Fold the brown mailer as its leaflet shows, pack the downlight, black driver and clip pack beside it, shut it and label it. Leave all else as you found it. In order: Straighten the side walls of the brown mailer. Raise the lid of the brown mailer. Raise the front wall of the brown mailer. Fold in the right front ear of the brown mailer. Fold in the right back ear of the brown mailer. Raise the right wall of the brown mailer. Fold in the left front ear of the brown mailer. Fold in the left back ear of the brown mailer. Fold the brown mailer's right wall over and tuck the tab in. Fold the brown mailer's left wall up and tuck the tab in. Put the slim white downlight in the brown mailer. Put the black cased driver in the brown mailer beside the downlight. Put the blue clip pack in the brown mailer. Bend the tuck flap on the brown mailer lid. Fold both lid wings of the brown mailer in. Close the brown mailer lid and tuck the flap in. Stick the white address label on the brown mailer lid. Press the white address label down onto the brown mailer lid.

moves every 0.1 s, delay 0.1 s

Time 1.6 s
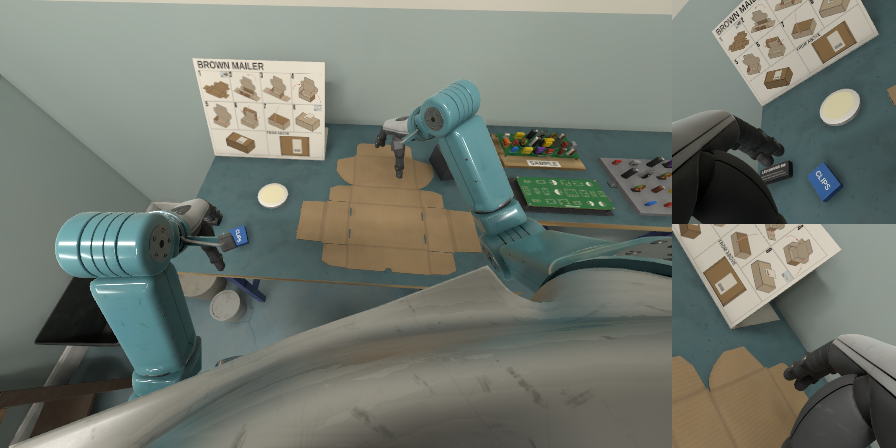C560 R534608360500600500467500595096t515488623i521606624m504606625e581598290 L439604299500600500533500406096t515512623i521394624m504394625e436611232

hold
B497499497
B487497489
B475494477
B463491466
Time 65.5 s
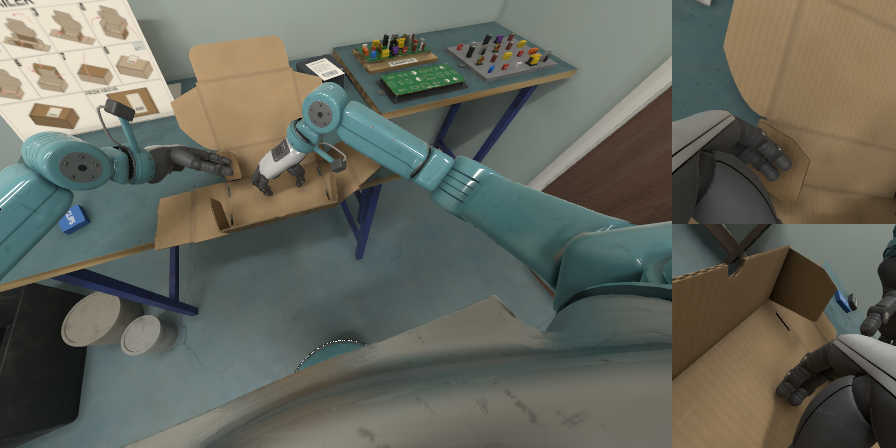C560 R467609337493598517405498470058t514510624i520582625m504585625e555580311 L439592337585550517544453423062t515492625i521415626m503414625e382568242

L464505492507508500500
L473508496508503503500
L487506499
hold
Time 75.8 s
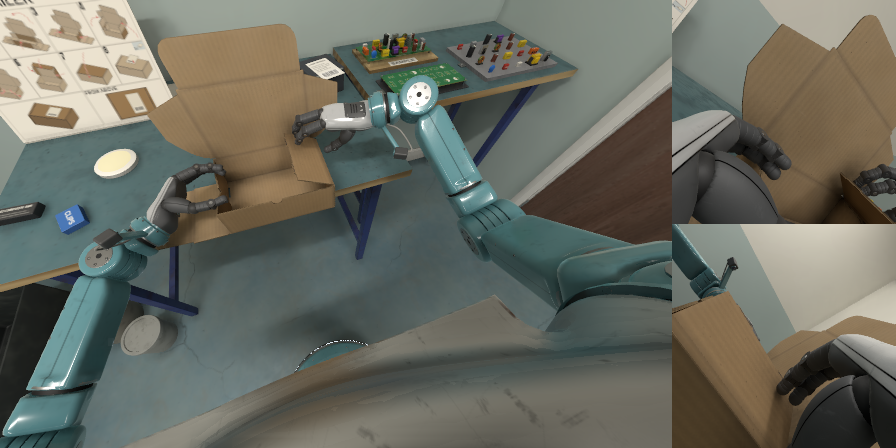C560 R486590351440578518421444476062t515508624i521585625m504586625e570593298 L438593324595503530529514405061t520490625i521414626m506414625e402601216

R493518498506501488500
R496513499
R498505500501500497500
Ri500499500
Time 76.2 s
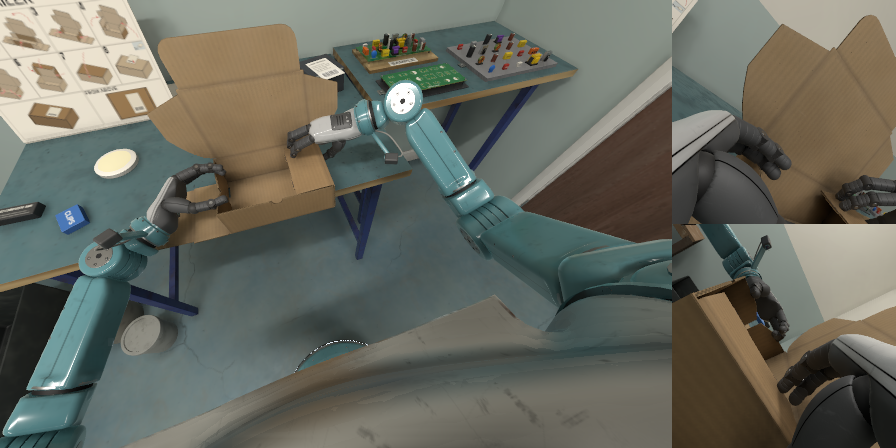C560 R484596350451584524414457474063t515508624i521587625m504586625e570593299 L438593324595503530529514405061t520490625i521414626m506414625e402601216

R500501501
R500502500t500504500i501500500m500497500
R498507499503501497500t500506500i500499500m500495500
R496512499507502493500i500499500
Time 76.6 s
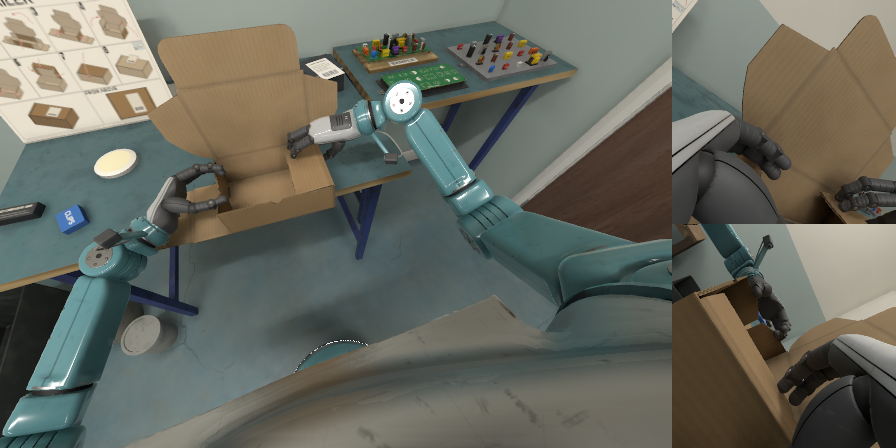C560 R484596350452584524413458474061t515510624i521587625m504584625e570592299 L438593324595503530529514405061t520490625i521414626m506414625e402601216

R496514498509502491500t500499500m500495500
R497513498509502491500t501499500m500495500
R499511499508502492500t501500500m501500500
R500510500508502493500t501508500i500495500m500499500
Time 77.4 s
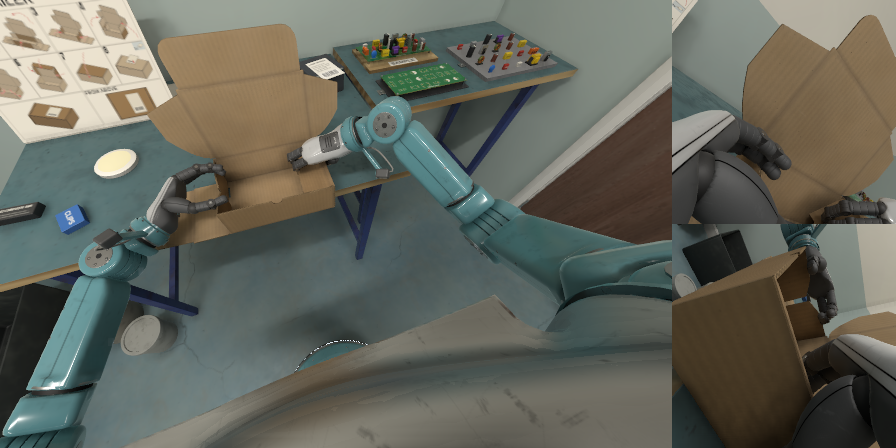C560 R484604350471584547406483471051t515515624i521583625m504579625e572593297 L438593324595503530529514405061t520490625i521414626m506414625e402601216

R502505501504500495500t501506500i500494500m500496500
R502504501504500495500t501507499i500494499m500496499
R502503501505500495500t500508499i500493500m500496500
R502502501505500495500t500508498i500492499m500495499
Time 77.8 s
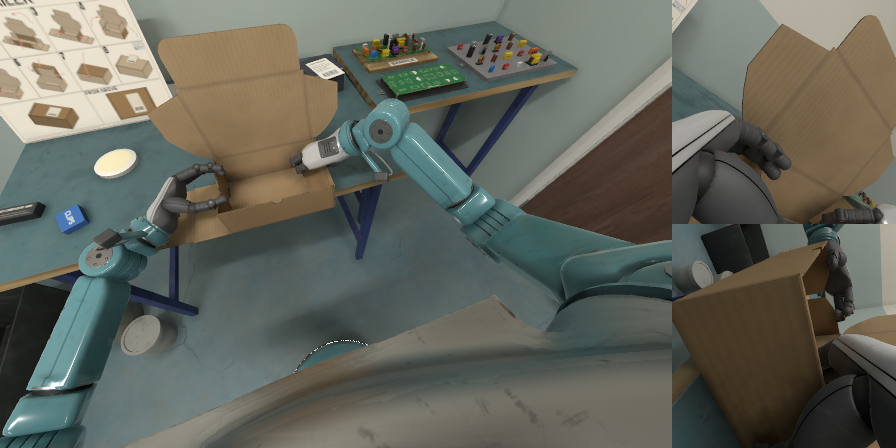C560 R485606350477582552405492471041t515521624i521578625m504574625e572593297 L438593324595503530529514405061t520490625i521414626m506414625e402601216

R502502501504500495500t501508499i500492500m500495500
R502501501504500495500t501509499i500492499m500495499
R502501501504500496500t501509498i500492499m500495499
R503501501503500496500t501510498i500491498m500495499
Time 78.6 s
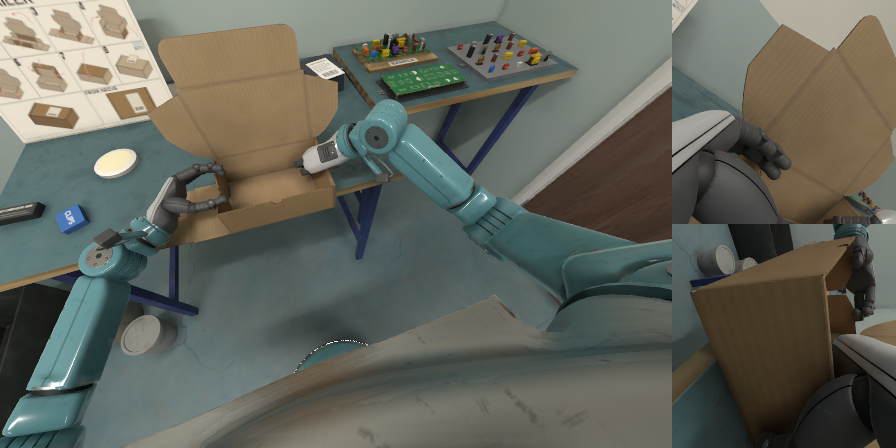C560 R487606351484579559404502471023t516530623i521569625m504566625e573592298 L438593324595503530529514405061t520490625i521414626m506414625e402601216

R501501502500500502500t501514496i499488497m501493498
R502501503500501502500t501515496i499487497m501492498
R502500503500501502500t501516495i500486496m501491497
R502500504500500502500t501517495
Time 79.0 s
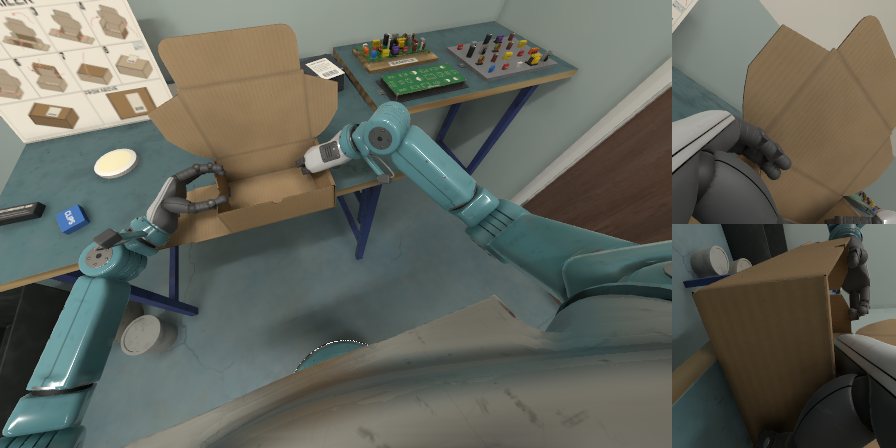C560 R488606352482578559404499471021t515531623i521569625m504566625e574593297 L438593324595503530529514405061t520490625i521414626m506414625e402601216

R502501503500500503500t501518494i500485496m500490497
R502501503t501518494
Rt502520493i499484495m500489496
Rt502520492m500489496
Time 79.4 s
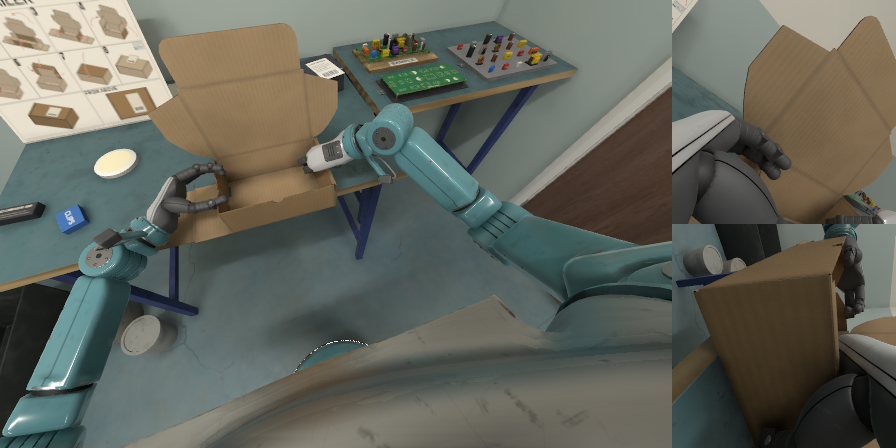C560 R488606352479578559404497471016t515534623i522565624m504564625e575593296 L438593324595503530529514405061t520490625i521414626m506414625e402601216

R500500501t502518493i499488496
R499500500499500501500t501513496i499493498m500493498
R499500500
R499500500t502513496i500494499m500494498
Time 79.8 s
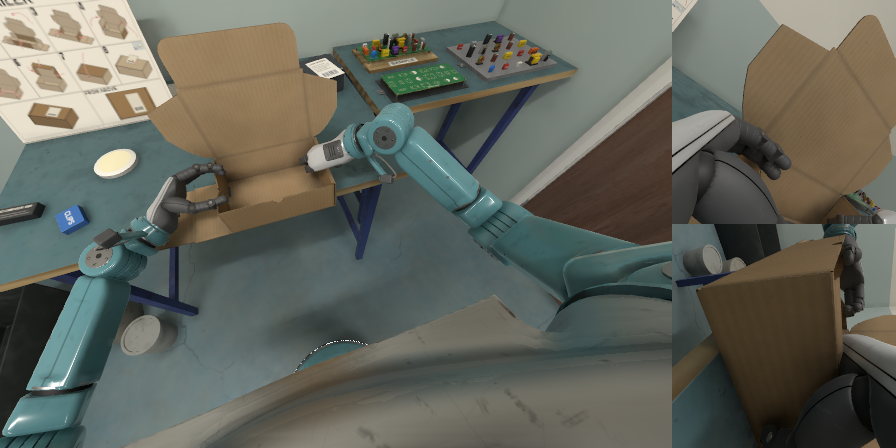C560 R488606352479578559404496471010t515536622i521560623m504560624e575593296 L438593324595503530529514405061t520490625i521414626m506414625e402601216

Rt502518494i500491498m500492497
Rt503521492i500489496m500491496
Rt503522491m501491496
Rt503523491i499488496m501489496
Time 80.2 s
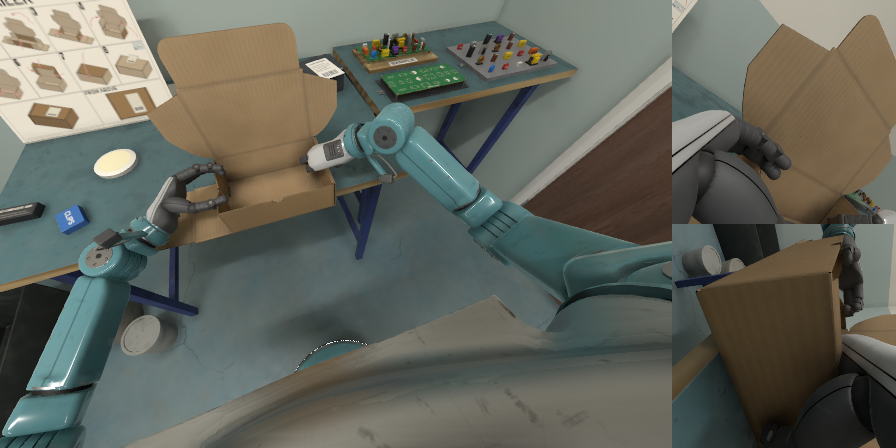C560 R489606353479578559404496471006t515537622i521558623m504558624e575593296 L438593324595503530529514405061t520490625i521414626m506414625e402601216

Rt503522491i499491497
Rm500490496
Rt503523490i500490496
hold
Ri500491496
Rt503521491i499492497
R499502500t502517493i499495498m501492496
R499504500t502514495i499497499m501493497
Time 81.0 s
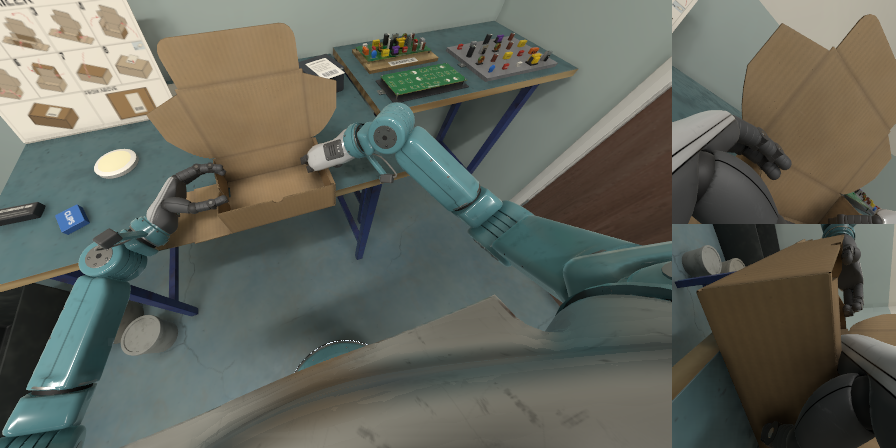C560 R489606353479578559404496471004t515538623i521556623m504557624e575593296 L438593324595503530529514405061t520490625i521414626m506414625e402601216

R499506500t502512496i500498499
R499508500t502511497i500499500m500494497
R499510500t502510497
R500512500t502510497
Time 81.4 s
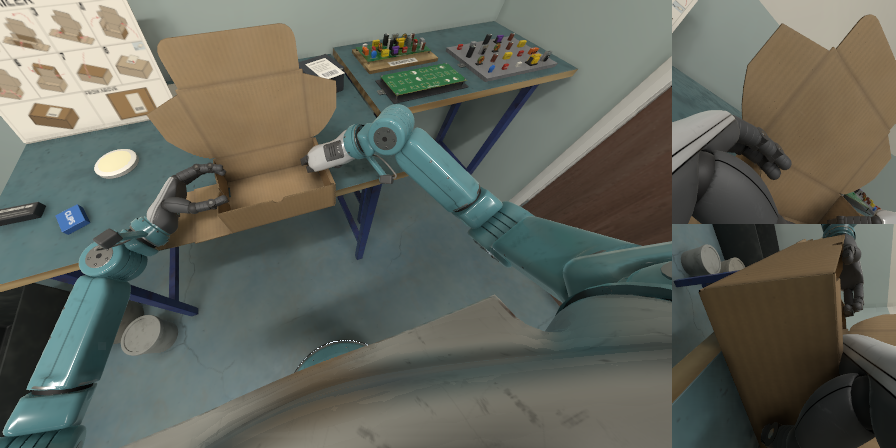C560 R488607353478578559404496471005t514538623i521557623m505557624e576593296 L438593324595503530529514405061t520490625i521414626m506414625e402601216

R500513500t503510497i500499500m500495498
R500514500t503509497i500501500
R500515500t503510497i500498499m500498500
R500516500
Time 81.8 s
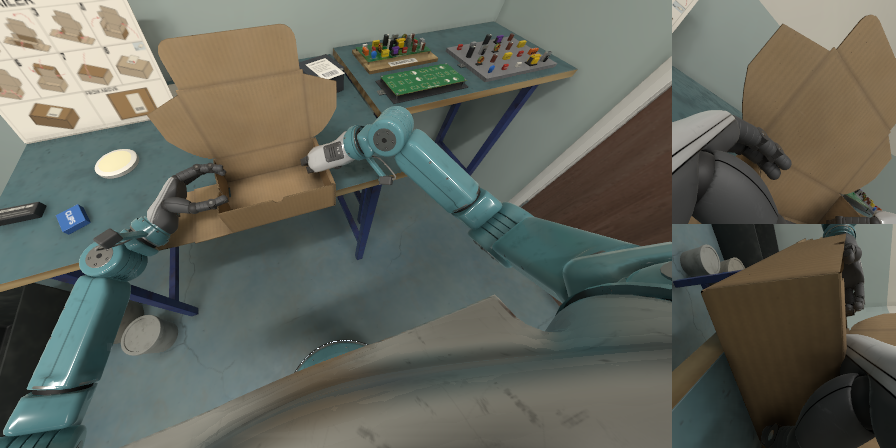C560 R488607353478578559404495471006t513537623i521557624m504557624e576594296 L438593324595503530529514405061t520490625i521414626m506414625e402601216

R500516500t503510497
hold
Ri500499500
hold
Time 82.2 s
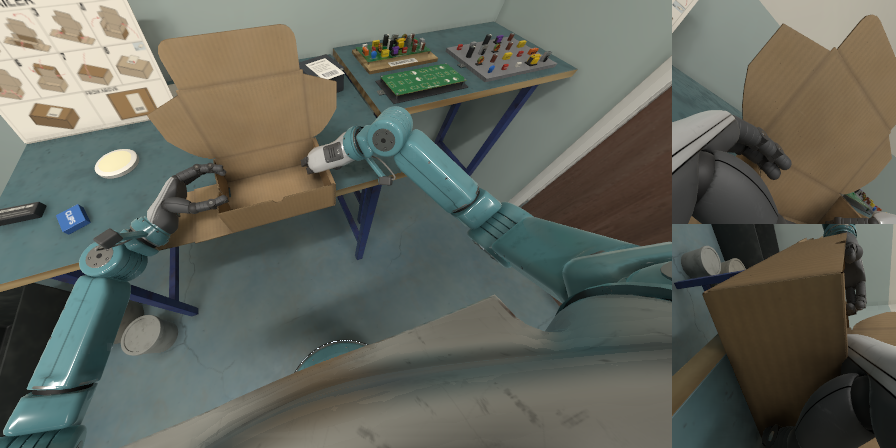C560 R488608353479579558404495472006t513537623i521557623m504557625e575594296 L438593324595503530529514405060t520489625i521414626m506414625e402601216

hold
R500508501t502505499m500499500 L500500501
R500501501t501500500i500500499m500499500 L499494500
R500497501t500499500i500501500m500501500 L496488496499500499500i500501500m498500500
R500495501t500498500i500502500m500502500 L492485488500499498500t498501499m499501500
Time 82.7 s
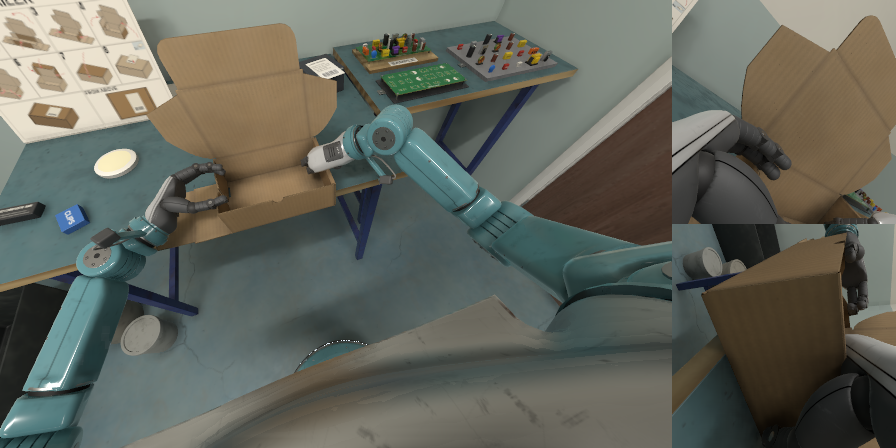C560 R489608352479579557404496471007t513536624i521557624m504558625e575593296 L438592324595503529529514405062t517491625i521414626m505414625e401601215

Ri500503500m500503499 L486494474500496497500
R500494499t500498500i500503500m500503500 L481506462499494495500
R501475497501500500500t501491500i500510501m500510500 L479513457498494494500e508500450
R500453494499500499500t501485501i500517502m500515501 L478514456499494494500e513499452
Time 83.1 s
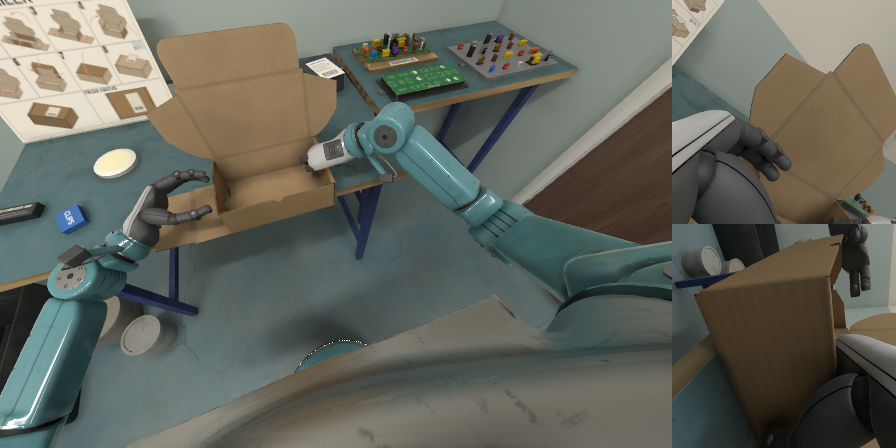C560 R489606352479578558404496471012t513534624i521560623m504561625e576593297 L433589314594500534534511407062t516492624i521415626m504414625e400600203

R490449489491499496500t502486501 L479514456499494494500
R478460485482499493500i500508501m500508500 L479515456499494494500
R467478484474499490500t501496500 L478515456499494494500
R462496483471498489500 L479516456499494494500
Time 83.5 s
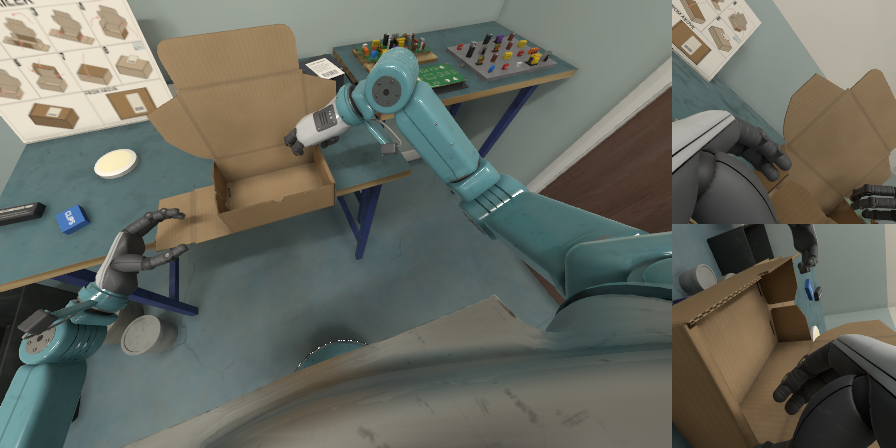C560 R485588348482586548404497471041t515519625i521576625m504575625e567584307 L424595296590493543543506410062t516492624i521415626m504414625e406599184

R469522485477498491500 L481521460499495494500
R480544489486499495500 L484528466499496495500
R490551493494500498500 L491538480499497497500
R495544496 L497545496
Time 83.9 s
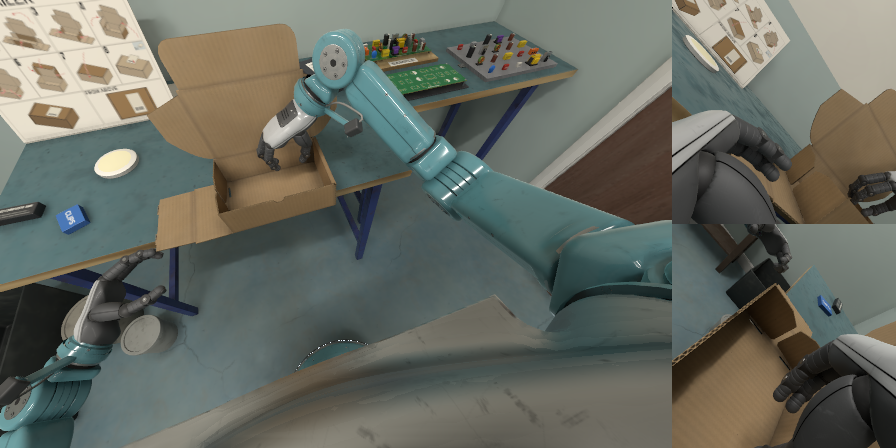C560 R473592341493598519405499469043t515518624i521576625m504576625e551580311 L416602281586488550550501413062t516492624i521415626m504415625e417598171

R498530498500500500500 L498544511e504516526
R500518500 L495536521e496515532
R500512500 L493521526e492511531
R501512500 L492503526
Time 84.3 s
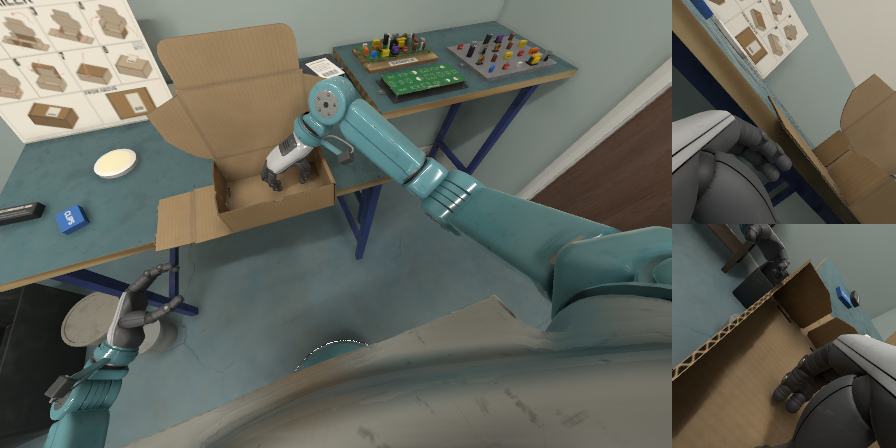C560 R471608339494599516405499469043t515518624i521576625m504576625e552585307 L414619281585486551552500414062t516492624i521415626m504415625e420604180

L493476518499500502500
R501512501t501500500i501502500 L495454508499501505500
L498452507503505511500
L500462512509509519500
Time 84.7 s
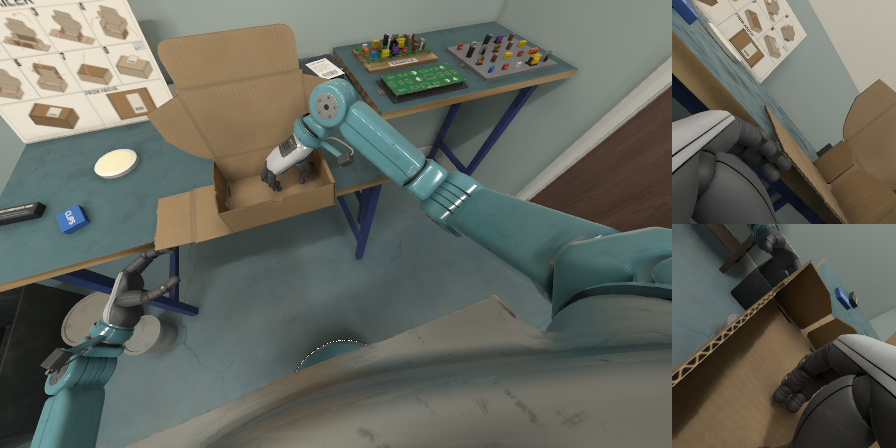C560 R471608339493598516405498469043t514517624i521575625m504576625e552585307 L411613290586489550551501414062t515492624i521415626m504415625e414603183

Ri501503501 L500470520514511526500e472494527
L501473525518512531500e472495536
L503476530521512534500e476496543
Ri501504501 L505478533522511534500i501498500e481495547
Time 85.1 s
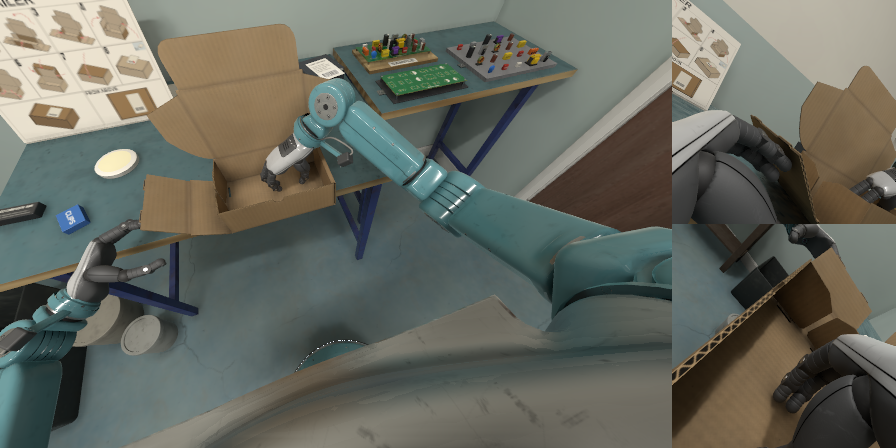C560 R471609340493598516405499469044t515517624i521575625m504576625e552586307 L411601295592509539535527411062t515492624i521416625m504415625e403600193

L507480534523510533500
Rt501501500i501505501 L509483534524510531500
L510486535525509529500
Rt501501501 L511487535526507528500i500498500
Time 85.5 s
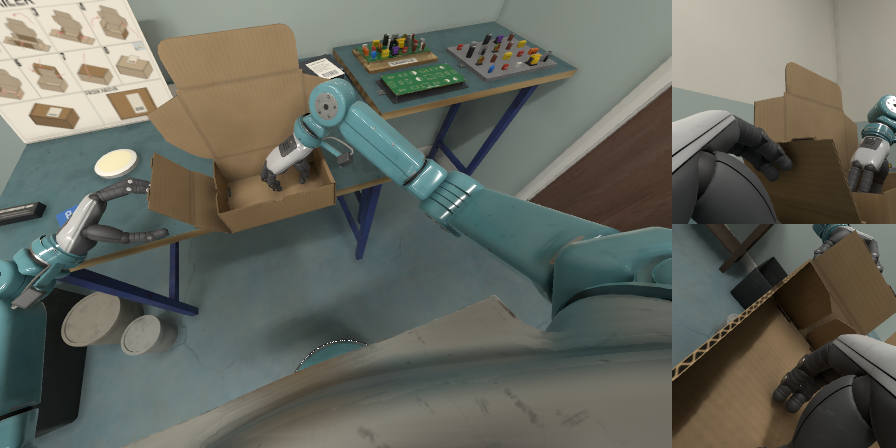C560 R471608340493598516405498469044t515517624i521575625m504576625e552585307 L414592310583544533493568427062t515492624i522415625m504415625e397598213

Ri501505502 L512489535527507527500i500497500
Ri501506502 L513491535527507525500
L513493534526507523500
Rt501500500 L513495531523507521500
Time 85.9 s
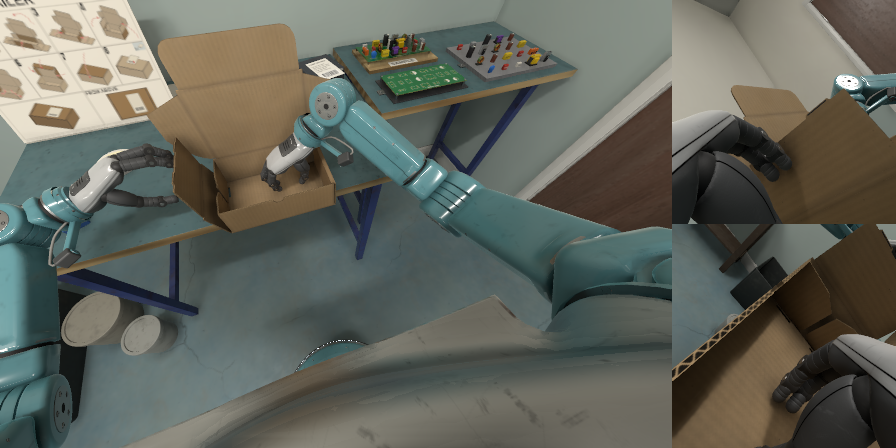C560 R471608340493598516405498469043t515517625i521575625m504576625e552585307 L418588323569558544461580455062t515492624i522414626m504415625e398594231

L516496519513504516500i499499499
Ri501507500 L519497507503501511500
Rt501500500 L520500503497500510500
Ri501508500 L519502506496500510500
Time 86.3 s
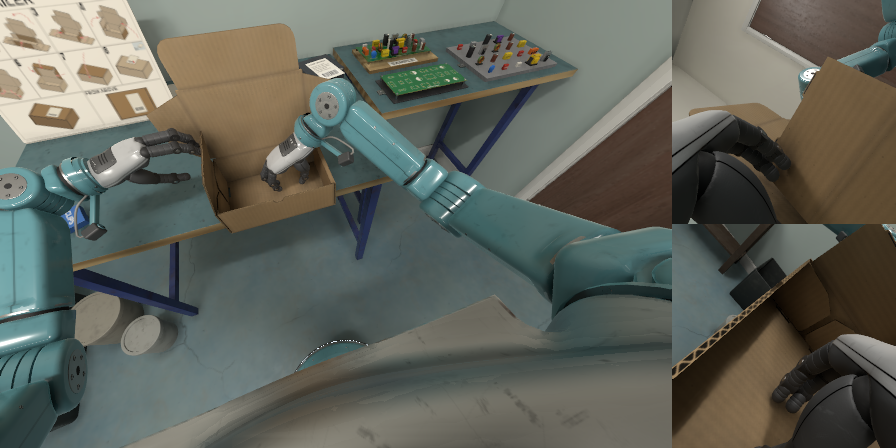C560 R471608340493598516405498469043t515517625i521575626m504576625e552585307 L425585333556563554436574480062t515492624i521414625m504415625e400592240

L520506507496500511500e496495504
Ri500508501 L520509507497499512500i501499501
L517514506497499513500
L514516506497499513500
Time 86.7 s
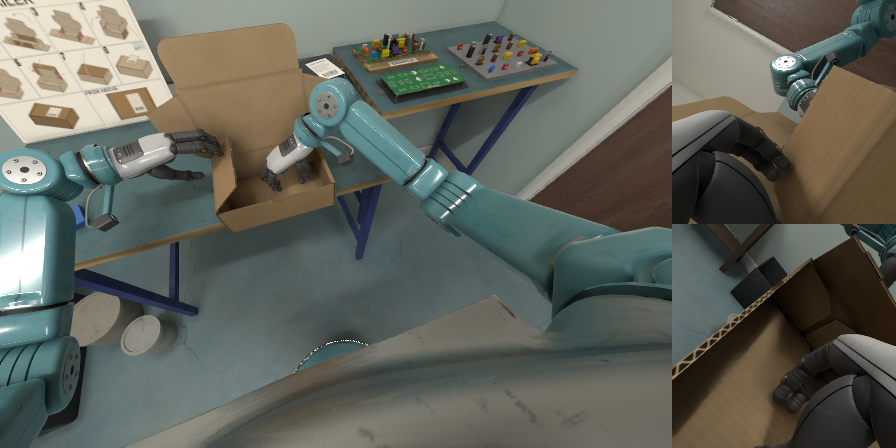C560 R471608340493598516405499469043t515518624i521575625m504576625e552585307 L433587335544574551425561476062t515492624i520415625m504415625e398590242

L510519505497499513500
L507520503497499512500
Rt502499500i501508501 L503514502498500508500
hold
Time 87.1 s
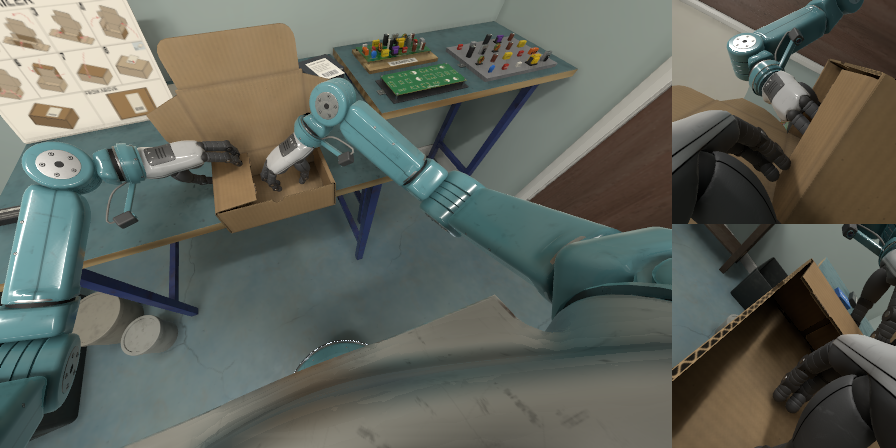C560 R471608340493598516405498469043t515518624i521576625m504576625e552585307 L437595336529583548415545472062t515492624i521414625m504415625e398589243

hold
Li501501500
Ri501509500 L500502501500499501500t500496500i501500500m500503500
L502507502501498505500t500494500m500505500
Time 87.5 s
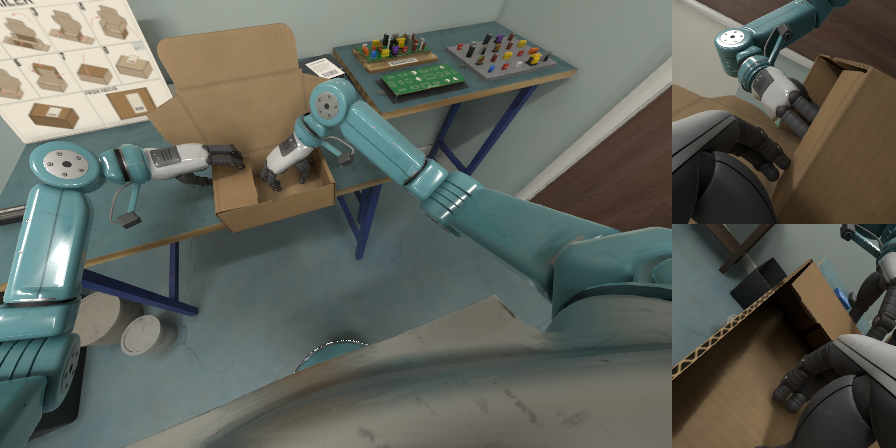C560 R471608340493598516405498469043t515518624i521575625m504576625e552585307 L437596336526584548414543472062t515492624i521414625m504415625e398589243

L504512502501497510500i500499500m500505500
R501512500t502498501i501509501 L504515502502498512500t500500501m500505500
L502514501502498512500m500505500
L501512500502498511500t501493500i500504500m500501500
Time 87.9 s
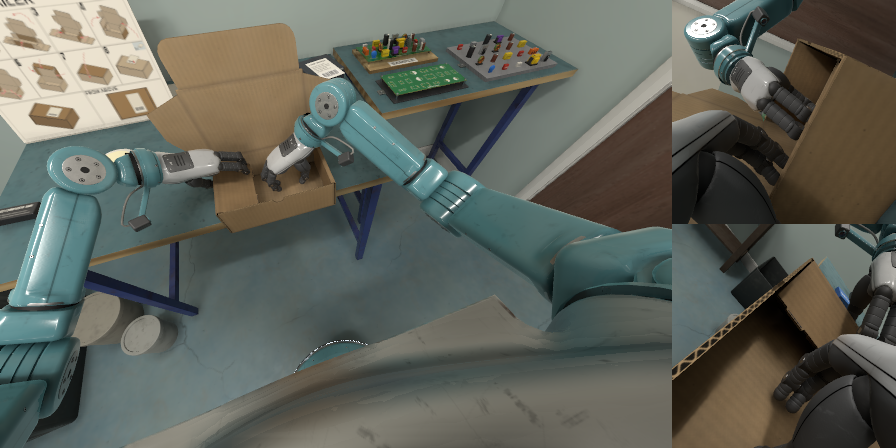C560 R471608340493598516405499469044t515518624i521577625m504576625e552585307 L438600337513585551410531470059t515490624i521413625m504420625e398589242

Ri500507501 L500511500502498510500t501491499i500505500m500501499
L499510500503499509500
Rt502497500i500506501 L499509500502499509500t501493500i500505500m500503500
L498508500502499508500t501493500i500506500
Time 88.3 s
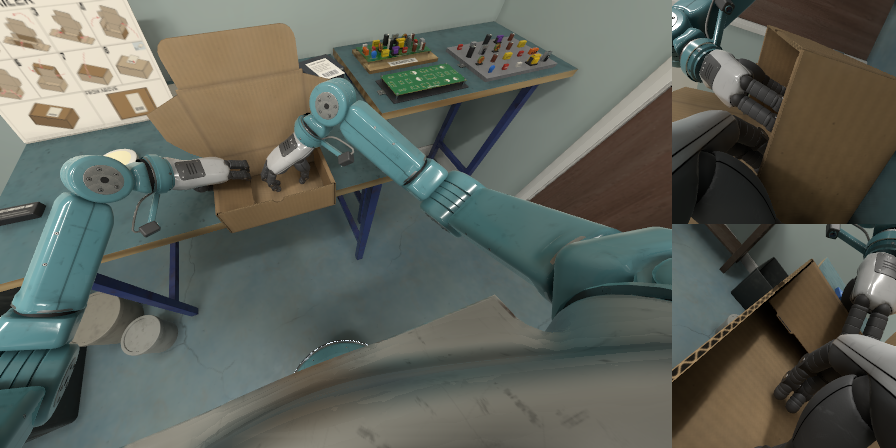C560 R471608340493598516405498469045t515518625i521578625m504576625e552585307 L437603336499584554407519469052t515485624i521416625m504421624e398590241

L498507500501500507500t501492500i500506500m500503500
Ri500504501 L498506500501500506500t501491499i500507500m500504500
L497505500501500506500t501490499i500507500m500505500
Ri501503501 L497504500501500506500t501490498i500508499m500505499
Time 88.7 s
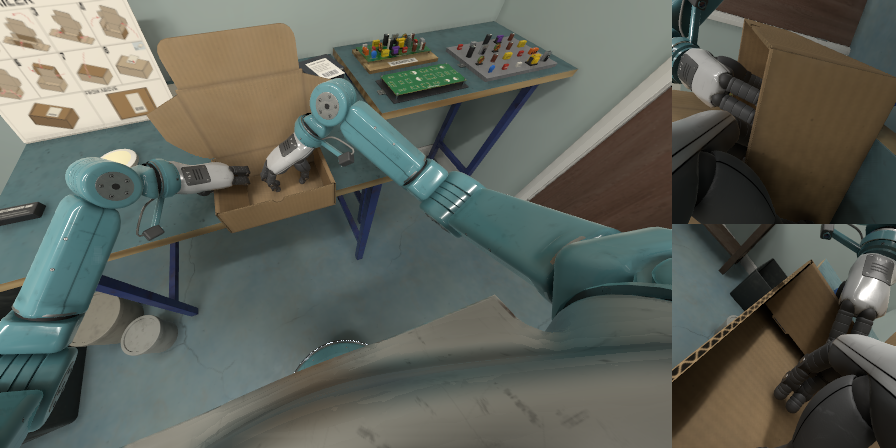C560 R471608339492598516405498469045t515517624i521578626m504576625e552586307 L436605336491582556406511469041t515480624i521421625m504425625e397590240

L497503500500500507500t501489498i500509499m500505499
Rt503498501 L498503500500500507500t502489498i500509499m500506499
Ri500503500 L498502500501500507500t502489499i500509499
Ri500502500 L498502500500500506500t502489498i499508499m500505500
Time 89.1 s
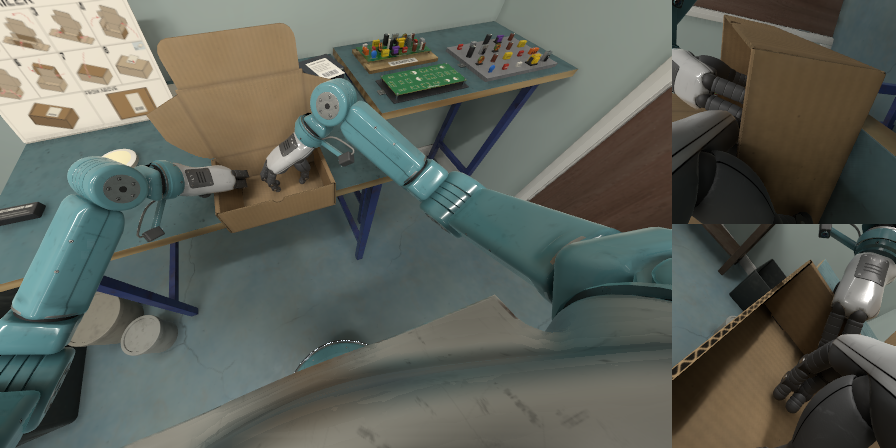C560 R471608340492598516405497469045t515517624i521578626m504576625e552586307 L435606335482580557405501469028t515473623i521428625m504431624e397589240

L498502500500500505500t502487497i499509498m500505499
L498502501t502487497i500510498m500506499
L497501501501500499500t502486496i500511497
Rt503499500i500501500 L497501501t502485496i500512498m501506499
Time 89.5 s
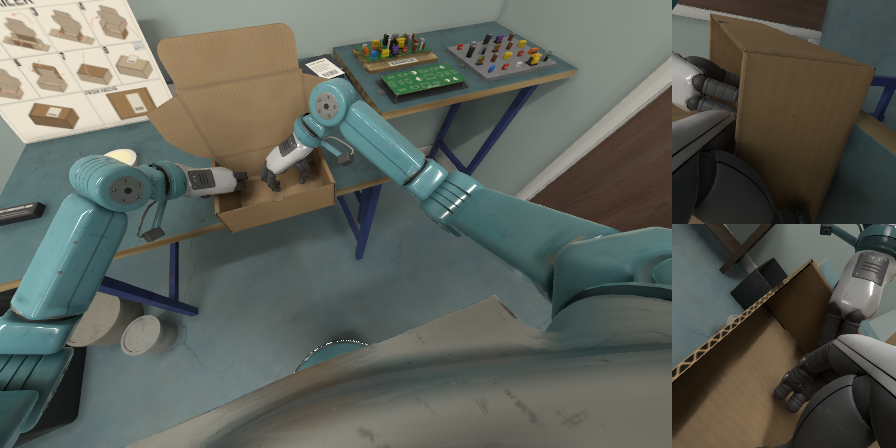C560 R471608339493598516405498469045t515517625i521578626m504576625e552585307 L434606335478579558405496469022t515470623i521431625m504434624e396589240

Ri500500501 L497502502501499498500t502484495i499513497m501507498
L496502502501499498500t502483495m500508498
L496502502501500498500t502482494i499514496m500509497
Rt503499501i500499500 L496501502501500498500t502481494i500515496
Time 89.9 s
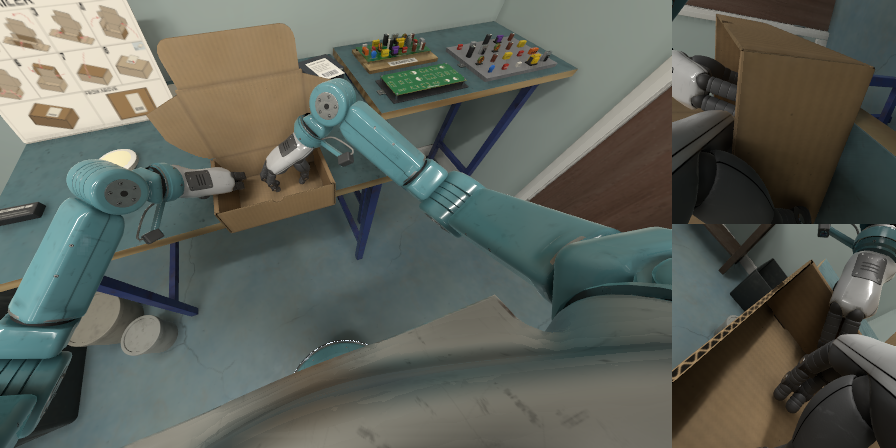C560 R470608339492598516405498469045t515517624i521578626m504576625e552586307 L434606335481578559405500469021t515469623i521431625m504434625e396589239

L495501503501499498500m501510497
L495501503501499498500t502480493i500516495
L496501503t502480493i499516495m500511496
Ri501499500 L497501503501500499500t502480492i499515495m500511496
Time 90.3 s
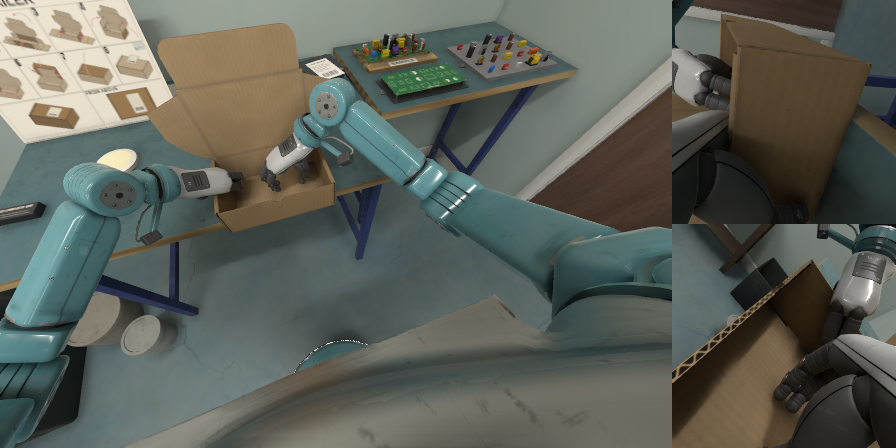C560 R470608339493598516405498469045t515517625i521578626m504576625e552585307 L433606335483578560405503469013t515465622i522436624m505437624e395589238

Rt503500500i501498500 Lt502480492m500510496
hold
Rt503500500 Lt502480492i499509497m500508497
Li499509497m500509497
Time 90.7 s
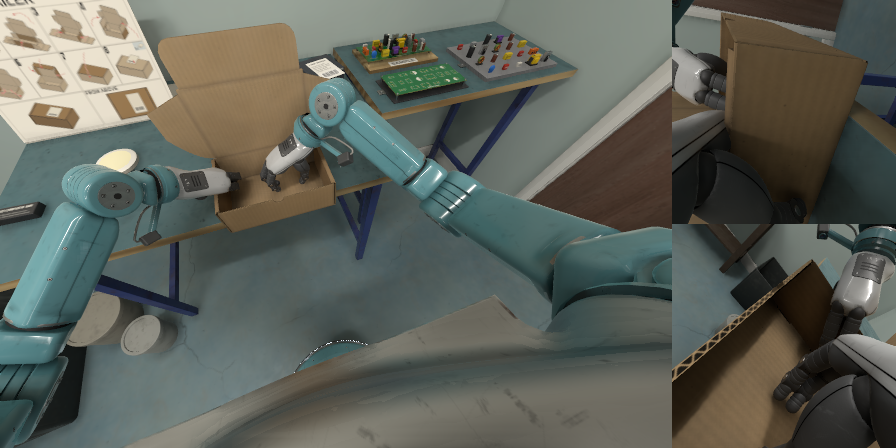C560 R470608340493598516405498469046t515516625i521577626m504576625e552585307 L432606335483578560405503468005t515462622i521442623m505441623e395589237

Rt503501500 Lt502480492i499509497
Ri501497500 Lt502479492i499510497m500510497
Lm500510496
hold
Rt503502500
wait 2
Ri500496499 L500503503t502483493i500507497m501509496
Rt503503500 L499505503t501486495i500505498m501508496
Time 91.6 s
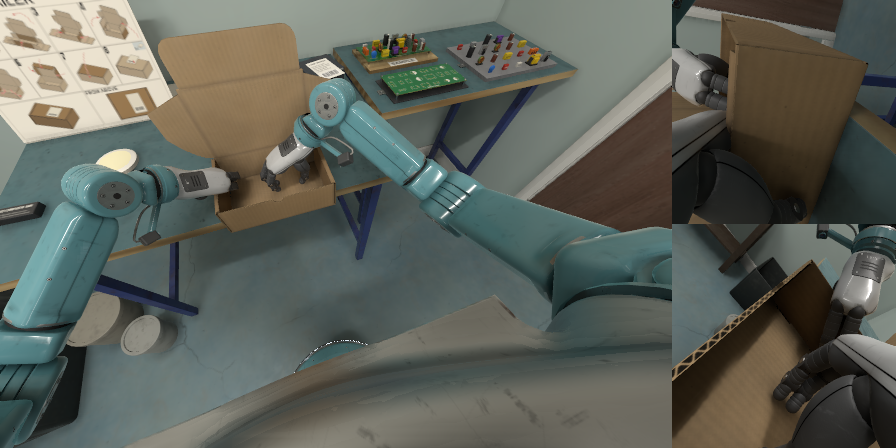C560 R470608340493598516405498469046t515516624i521577626m504576625e552585307 L432606335483578560405503469004t515462623i520443623m503443624e395589237

L499507503t501488496i500503499m501507497
L499509503t501490497i500502499
Ri500495500 L499511503t501491497i500501499m500506497
L499513503t501491497i500501500
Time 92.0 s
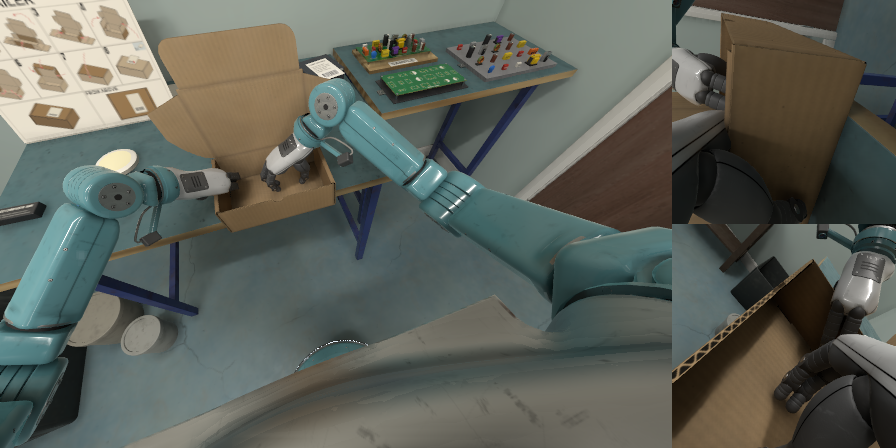C560 R470608340493598517405499469045t515517624i521578625m504576625e552585307 L432607335483578561405504469004t514462623i521443623m504443624e395590237

Rt504503500 L499514502t501492497i501500500
L499515502t502490497i500502500m501502500
Ri501494500 L499517502
L498517502t503490497i500501500
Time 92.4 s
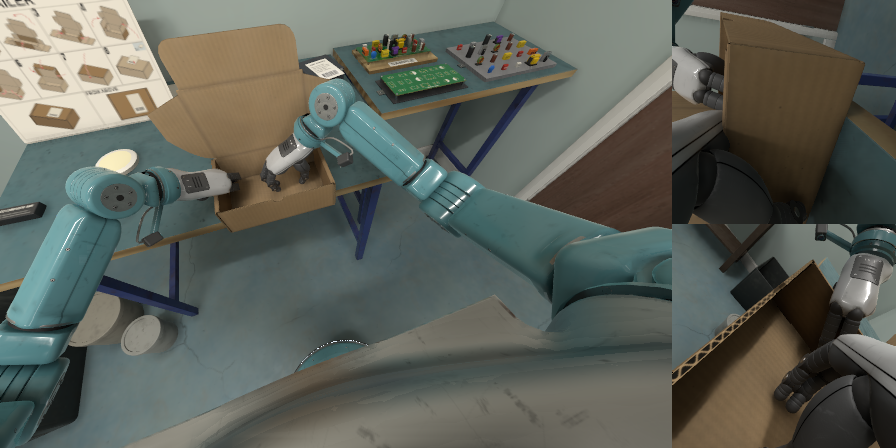C560 R470608340493598517405498469045t515517624i521577625m504576625e551586307 L432607335483578560405504468005t513463623i521442623m504443623e395590237

L499517502
Rt504504500i501494500
hold
Lt503491497
Ri501494500
Ri501493500
R502511501t503505500i500494500m500498500 Lt504488496i499503499m500503499
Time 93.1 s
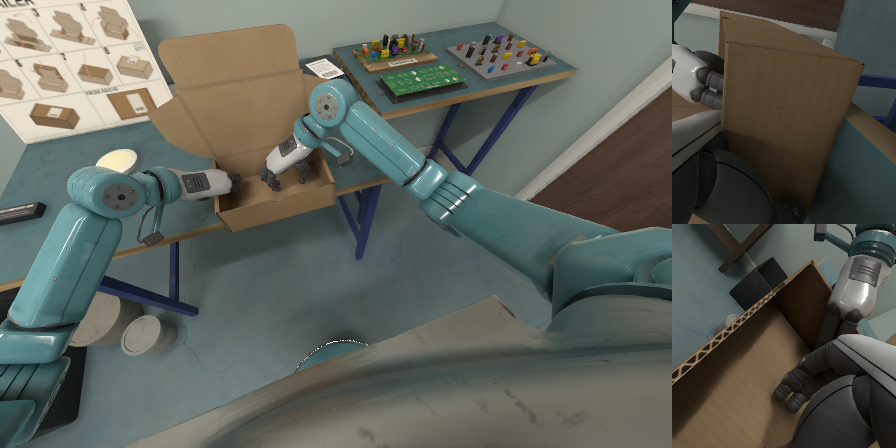C560 R470608340492598517405498469045t515517624i521577626m504576625e551586307 L432608335483579559405504468005t513463623i521443624m505443624e395590238

R502505501t501506500i500493500m500495500 L498511503t505479491i499508496m500506497
R502497501t500505500 L498506503t505475489i499511495m500508496
R503484502t499504500m500495500 L499502503t505475489i500511495m500509496
R503468502t499504500i500495499m500495500 L499499503
R504454502500500500500
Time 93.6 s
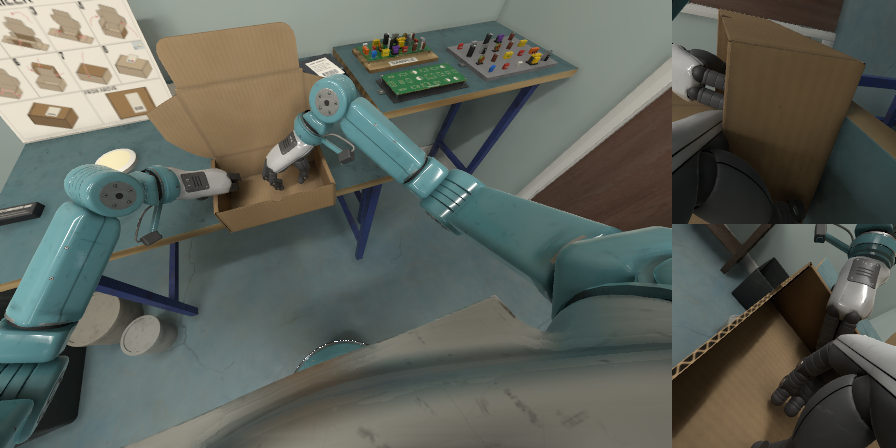C560 R471605339494599516405499469034t516522624i521571626m504571625e552584308 L432607335483579559405503468004t513462623i520443623m504443624e395589237

R505448504498502501500t500500499m501500500 L499499502t504479491i499510496m500508496
R509455510491509506500t501511498i500492499m500497499 L498500507t504484494i499506498m500506498
R513468515484516511500t500501500i500499500m500499500 L495501514501498500500
R515482519480520513500t500506499i500498499m500497499 L493501522501496500500t504482493i500507497m501507497
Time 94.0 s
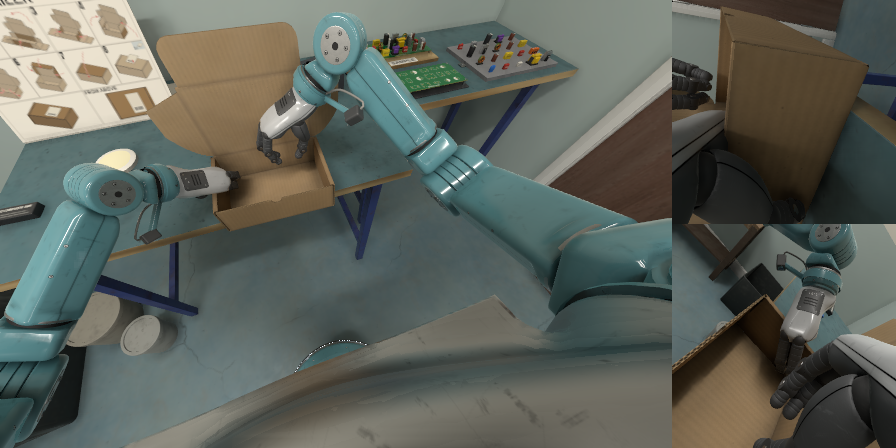C560 R474586341491599511403494474027t515526624i521567625m504568625e551576313 L432607337483578560405504468004t513462623i521443623m504442624e396589238

R515491519480521513500t499497501i500503501m500501501 L491501526501495500500t504480492i500510496m501509496
R514495518480522513500i500502501 L492501524500496500500t504477490i499511495m501510495
R514497517480522514500t500497501 L493501519500497500500t504476489i499512495
R515499515480521514500 L496500511501498500500t504475489i499513495m500511495
